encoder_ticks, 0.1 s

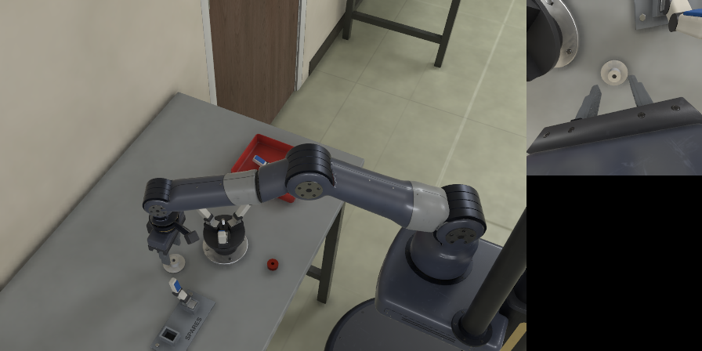R joints -25 72 29 -1 77 17, 664 283 64, 2 0 -100, -14 99 -1, 50. Torso joints 542. Camera 91 885 1315, 29 -57 -77, -89 -46 0
1760,2872,2380,2040,2928,2247,50,542

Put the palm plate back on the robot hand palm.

1763,2894,2366,2049,2931,2237,50,542
